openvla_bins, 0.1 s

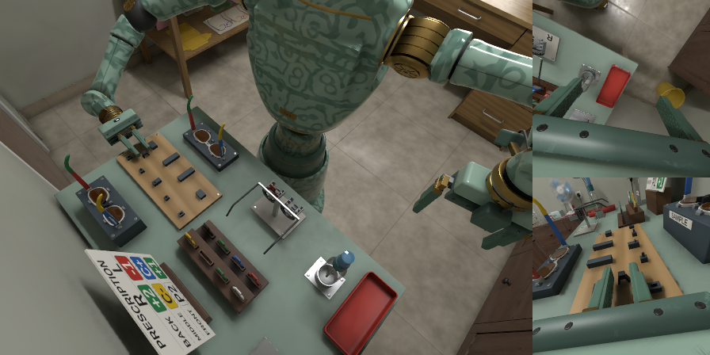R -368 -83 860, 69 71 -14, -70 61 -37, 24. L 319 78 497, -6 50 86, 85 48 -22, 110. Base. Camera 759, 6 -50 -86

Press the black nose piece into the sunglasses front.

128 126 124 136 121 133 56 128 128 128 128 128 128 255 128 128 128
